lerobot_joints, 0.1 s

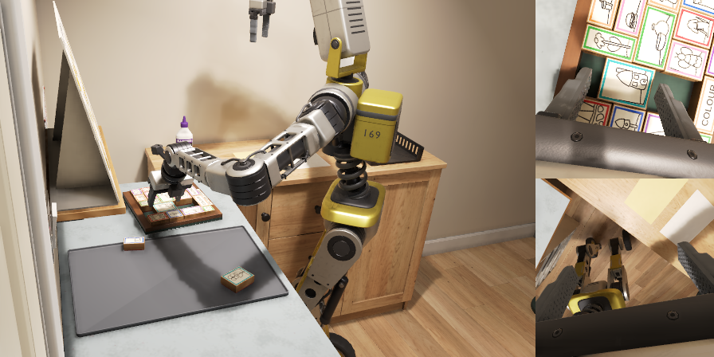R joints -24 140 54 84 -45 108 -144, 387 -253 451, 0 0 -100, 0 -100 0, 110. L joints 49 72 -63 111 -103 52 -5, 460 278 61, 39 -33 -86, -65 -76 0, 70. Torso joints 452. Base. Camera -180 1444 756, 25 -87 -42, -95 -31 7
{"right_j1.pos": -24.2, "right_j2.pos": 140.3, "right_j3.pos": 54.2, "right_j4.pos": 84.3, "right_j5.pos": -44.9, "right_j6.pos": 107.5, "right_j7.pos": -144.2, "right_grip.pos": 100, "left_j1.pos": 49.4, "left_j2.pos": 72.1, "left_j3.pos": -63.2, "left_j4.pos": 110.5, "left_j5.pos": -103.2, "left_j6.pos": 51.9, "left_j7.pos": -4.6, "left_grip.pos": 64, "t1.pos": 452.3, "forward.pos": 0.0, "left.pos": 0.0, "turn_left.pos": 0.0}

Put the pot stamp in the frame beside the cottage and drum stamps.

{"right_j1.pos": -24.2, "right_j2.pos": 140.3, "right_j3.pos": 54.2, "right_j4.pos": 84.3, "right_j5.pos": -44.9, "right_j6.pos": 107.5, "right_j7.pos": -144.2, "right_grip.pos": 100, "left_j1.pos": 51.4, "left_j2.pos": 73.3, "left_j3.pos": -62.4, "left_j4.pos": 111.1, "left_j5.pos": -106.6, "left_j6.pos": 59.0, "left_j7.pos": 8.3, "left_grip.pos": 44, "t1.pos": 452.2, "forward.pos": 0.0, "left.pos": 0.0, "turn_left.pos": 0.0}
